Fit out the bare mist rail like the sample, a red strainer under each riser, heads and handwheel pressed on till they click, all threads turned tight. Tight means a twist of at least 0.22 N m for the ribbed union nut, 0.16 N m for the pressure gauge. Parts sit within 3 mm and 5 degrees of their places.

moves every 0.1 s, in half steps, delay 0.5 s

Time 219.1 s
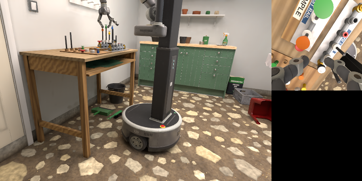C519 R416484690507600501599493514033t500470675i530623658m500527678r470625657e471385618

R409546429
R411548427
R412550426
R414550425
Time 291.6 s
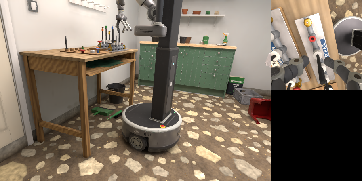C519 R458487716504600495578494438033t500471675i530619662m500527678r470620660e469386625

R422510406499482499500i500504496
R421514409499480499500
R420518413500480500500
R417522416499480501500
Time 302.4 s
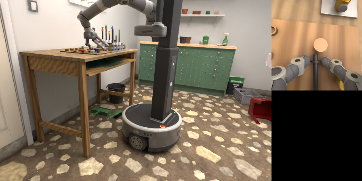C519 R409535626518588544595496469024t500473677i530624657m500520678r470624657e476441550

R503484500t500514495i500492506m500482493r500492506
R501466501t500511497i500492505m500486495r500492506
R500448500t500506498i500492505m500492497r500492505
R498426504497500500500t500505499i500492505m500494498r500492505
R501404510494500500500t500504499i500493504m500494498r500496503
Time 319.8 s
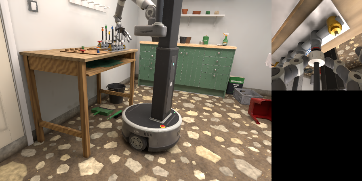C519 R462517728523587456592496539032t500471676i530594676m500526677r470595676e475405680

R501504499t500509498m500486496r500501500
Rt500511497m500483495
Rt500513496m500480493
R501504499500502500500t500516495m500476491
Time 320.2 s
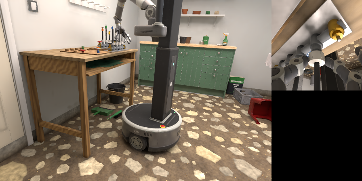C519 R462521728523587456592496539033t500470676i530594677m500526677r470594677e474406680

R501504499500518500500t500518494m500474490
R503504500500538500500t500519494m500473490
R506504500500560500500t500518494
R507504499500578500500
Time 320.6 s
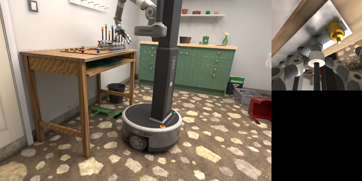C519 R462521728522587456592496539032t500471675i530594676m500526677r470595676e474406680

R507504499500588500500
R509502497500590500500
R507502496500590500500
R506502495500588500500
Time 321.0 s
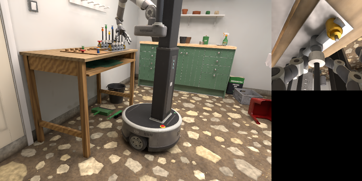C519 R462521728510587452599496513031t500471675i530595676m500526677r470595676e477405682

R506502495500588500500
R505502493499590499500
R505502493499588499500
R502502493500584500500
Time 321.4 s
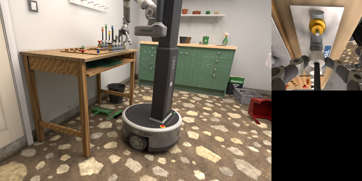C519 R462521727478587456586496448031t500471675i530595676m500526677r470595676e480400680

R502502493500570500500
R502502496500550500500
R500502497501528499500
hold
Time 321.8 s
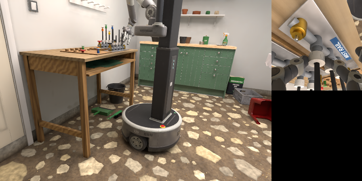C519 R463521727455587479535496406031t500471675i530595676m500526677r470595676e480393671

hold
Rt500515495m500478492
R500502500499498499500t500506499m500491498
R500502500499480499500t500499500m500501500
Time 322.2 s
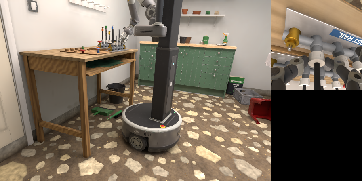C519 R463521727450587499496496400031t500471675i530595676m500526677r470595676e478389663

R500502503499460501500t500498500m500502500
R500502506499438501500t500497500m500503500
R497500506499418501500
R495498507499412501500
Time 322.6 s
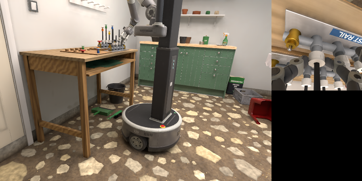C519 R463521727451587499496496400032t500471675i530595676m500526677r470595676e478389662

R497500508499412501500i500513493m500502500r500514493
R495498507497412500500t500499500i500520489r500517491
R496498504499412499500r500521487
R494500503500414500500i500514490m500501501r500517488
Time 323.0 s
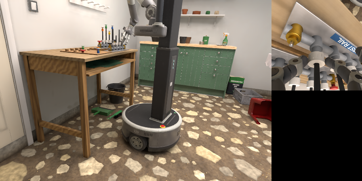C519 R463521727456587477540496408038t500468676i530595676m500529677r470595676e480393672

R492502500500414500500t500499500i500512491r500511492
R492500500500414500500r500507494
R493500498500416500500i500506495r500504496
R496500498500434500500
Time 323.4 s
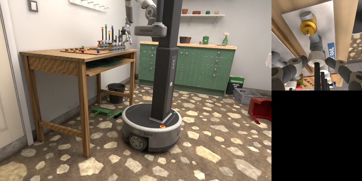C519 R463521728481587454589495455041t500467676i530612667m500531677r470611668e481401682

R496500498500454500500
R499500499500476500500
hold
hold
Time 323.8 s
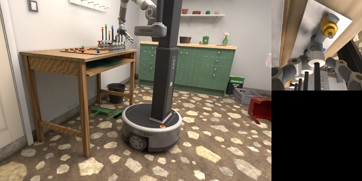C519 R462521728513587452598496519042t500466676i530623658m500532678r470623659e477406683

hold
Rt500505500m500494500
hold
R500500500500502500500
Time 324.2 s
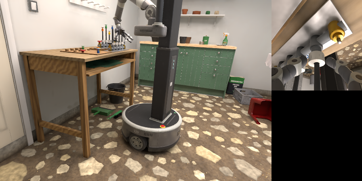C519 R461521728524586456592496540042t500466676i530624657m500532678r470624657e475407681

R500500500500506500500m500496499
R501500501500520500500t500508497i500496504m500486495r500496504
R504500502500538500500t500514495i500493506m500476491r500493506
R506500500500560500500t500515495i500493506m500475491r500493506
R506500500500578500500i500492506r500492506
